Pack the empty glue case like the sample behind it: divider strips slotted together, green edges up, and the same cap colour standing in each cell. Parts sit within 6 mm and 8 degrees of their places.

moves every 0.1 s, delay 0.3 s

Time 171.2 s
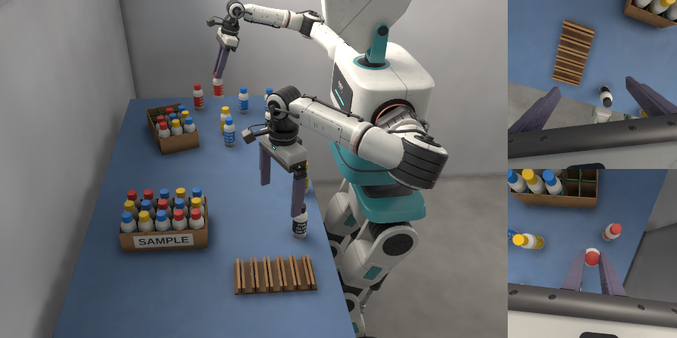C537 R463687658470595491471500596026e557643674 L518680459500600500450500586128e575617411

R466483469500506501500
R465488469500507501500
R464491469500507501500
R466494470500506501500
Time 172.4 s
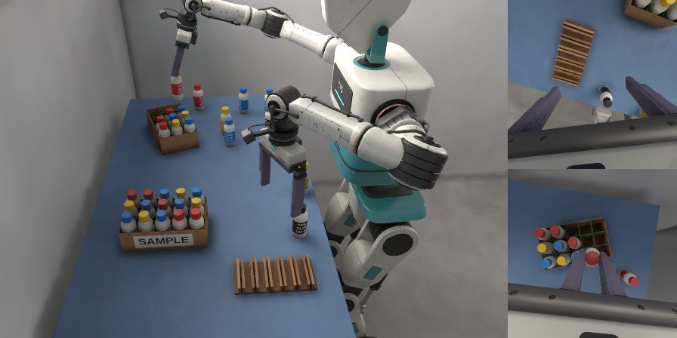C537 R429672627469595498493500600026e520632644 L518680459500600500450500586128e575617411

R500507501
R500516501
R500524501
R500528501
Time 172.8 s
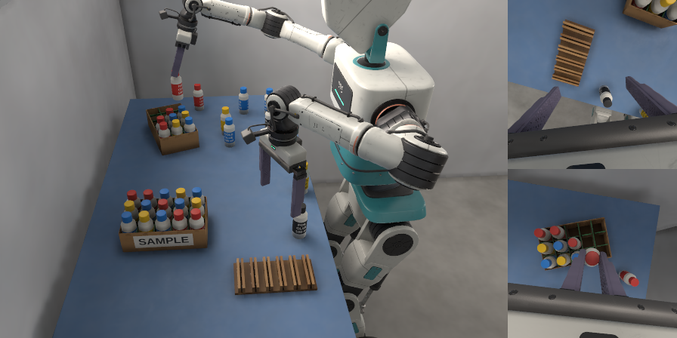C537 R429673627468595498493500600026e520632644 L518680459500600500450500586128e575617411

R500525501
R500520500
R500515499
R500513500
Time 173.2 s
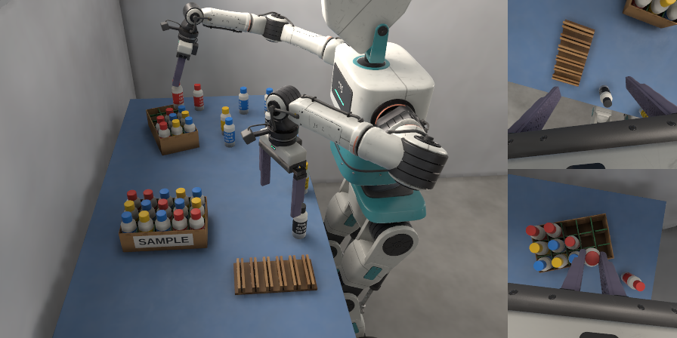C537 R428684628468595498493499600026e520637647 L518680459500600500450500586128e575617411

R500518500
R500524500
R501527500
R501526500
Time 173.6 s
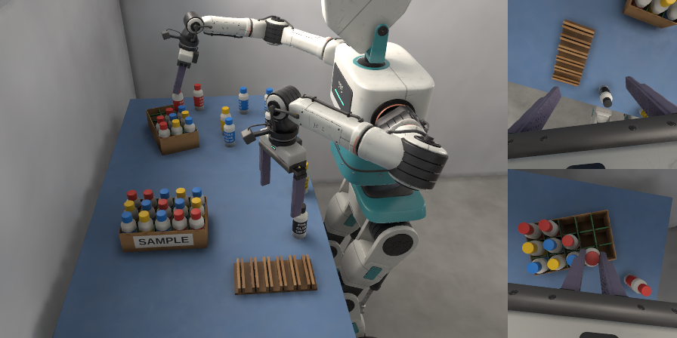C537 R428691627468595498493500600026e521640648 L518680459500600500450500586128e575617411

R500519500
R500512500499500500510
R500506500499500500507
hold
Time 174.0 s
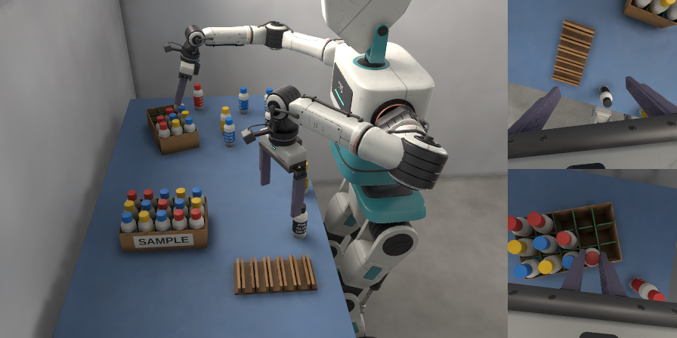C537 R429702627469595498493500600026e522645649 L518680459500600500450500586128e575617411

hold
hold
hold
R500491500
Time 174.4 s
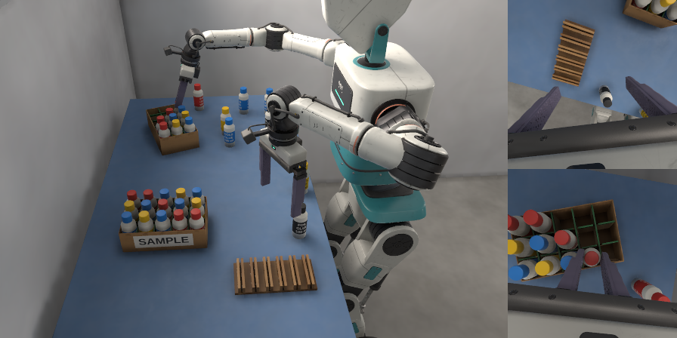C537 R428705628468595497493501600033e522646649 L518680459500600500450500586128e575617411

R500480501
R502468506
R506463515500500502513e508483509
R511473531500501505500
R516489544500500506500
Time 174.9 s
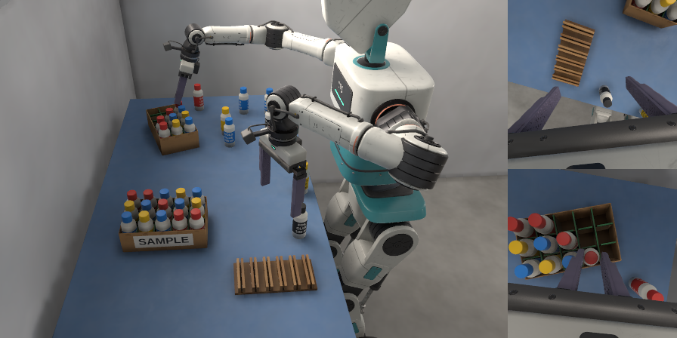C537 R428699628468595497493500600033e522645649 L518680459500600500450500586128e575617411

R517498550499500507500
R517502550499500508500
R517505547500500507500
R515507543500500506500
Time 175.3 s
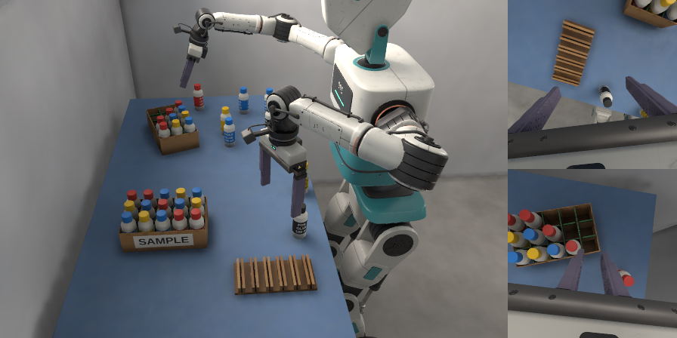C537 R434689643461592497493500600033e530641658 L518680459500600500450500586128e575618411

R511510532499500505500
R506511519
R503507508500500501500
R501503502
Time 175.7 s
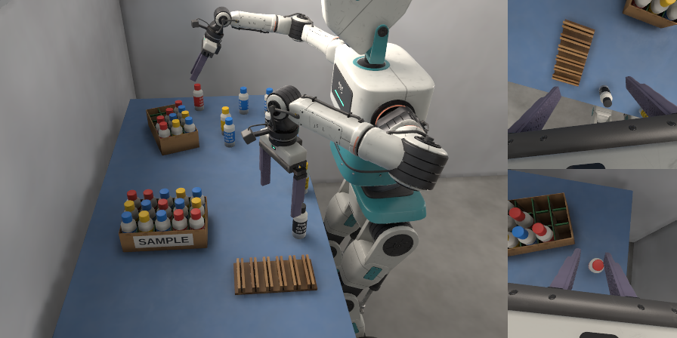C537 R441692663452587497493500600046e546645669 L518680459500600500450500586128e575618411

R500501500
hold
R500501500
R500505500
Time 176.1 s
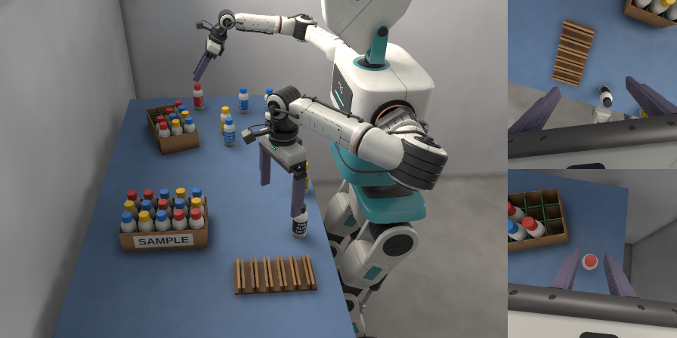C537 R442694666450587496493500600046e550646672 L518680459500600500450500586128e575618411

R500511500
R499517499
R500520499
R500518500
R500514501
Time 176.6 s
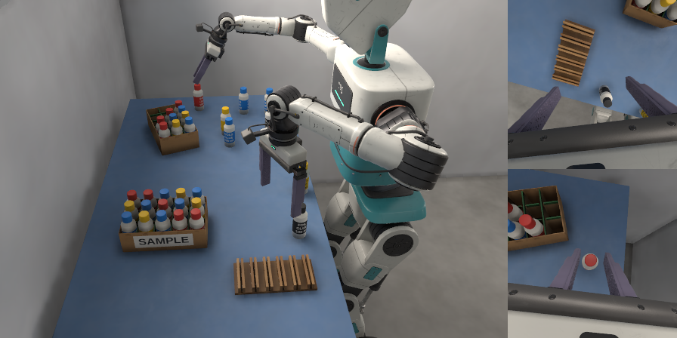C537 R442698666450587496493500600046e550646672 L518680459500600500450500586128e575618411

R500508500
hold
hold
R501500500500500500460
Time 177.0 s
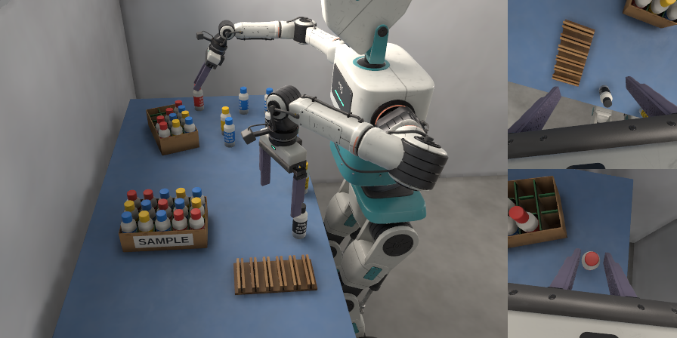C537 R442705666450587496493500600046e550648672 L518680459500600500450500586128e575618411

R500500500500500500460
R500500500500500500460
hold
R500500500500500500460
R500500500500500500474
hold
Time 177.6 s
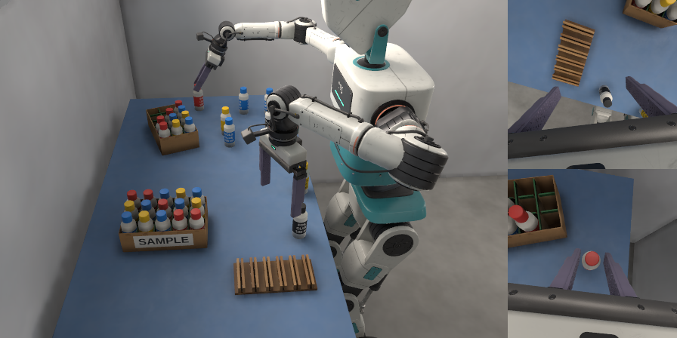C537 R442705666450587496493500600043e551648672 L518680459500600500450500586128e575618411

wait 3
R500491500
R499480499
R497466496
R494456492e491488495
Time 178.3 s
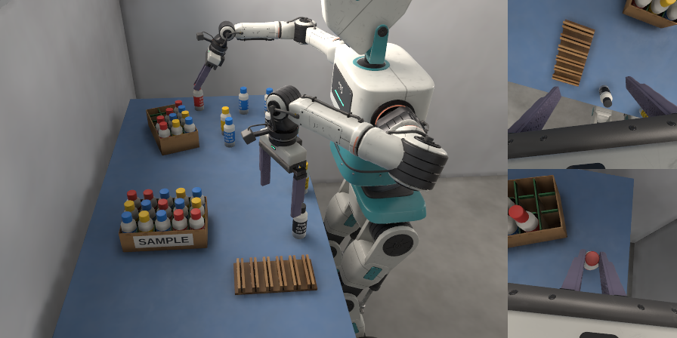C537 R442705666450587496493500600026e551648672 L518680459500600500450500586128e575618411

R490453485e486485492
R486455479
R480463471
R476471465
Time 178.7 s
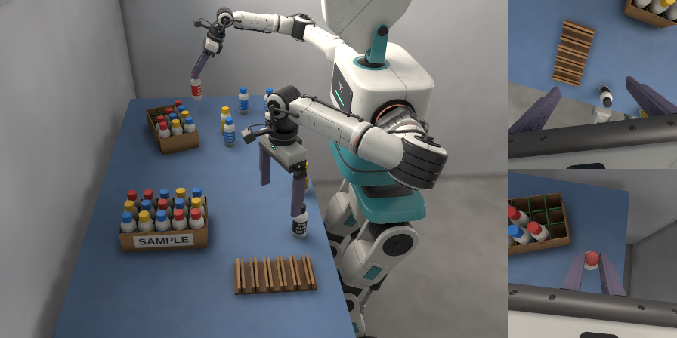C537 R440689663450587496493500600026e548645671 L518680459500600500450500586128e575617411

R474480462
R475488463
R480494470
R487498480
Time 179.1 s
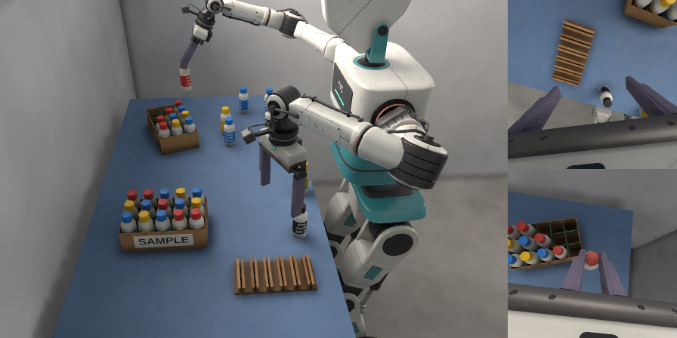C537 R431674650451587496493500600026e537639663 L518680459500600500450500586128e575617411

R494499490
hold
hold
R500508500
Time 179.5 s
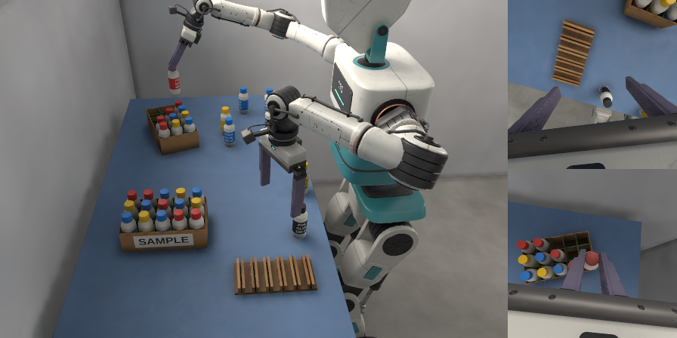C537 R423672638450587497493500600026e527637655 L518680459500600500450500586128e575617411

R500517500
R500525500
R500528500
R500525500
